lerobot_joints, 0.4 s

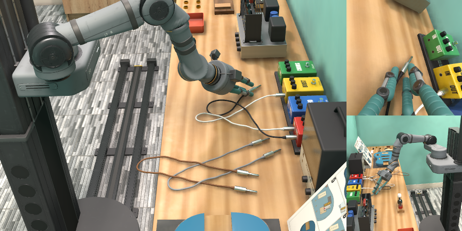R joints 73 -94 71 93 -15 -43 110, 640 139 22, 60 51 -61, 47 40 79, 24. Torso joints 799. Base. Camera 497 -1173 884, -7 80 -59, 100 4 -6
{"j1.pos": 73.1, "j2.pos": -94.0, "j3.pos": 70.8, "j4.pos": 93.1, "j5.pos": -14.7, "j6.pos": -43.4, "j7.pos": 110.2, "grip.pos": 19, "t1.pos": 798.6, "forward.pos": 0.0, "left.pos": 0.0, "turn_left.pos": 0.0}

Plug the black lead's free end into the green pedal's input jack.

{"j1.pos": 72.7, "j2.pos": -93.6, "j3.pos": 71.3, "j4.pos": 92.8, "j5.pos": -15.0, "j6.pos": -43.3, "j7.pos": 110.4, "grip.pos": 0, "t1.pos": 798.5, "forward.pos": 0.1, "left.pos": 0.1, "turn_left.pos": 0.0}
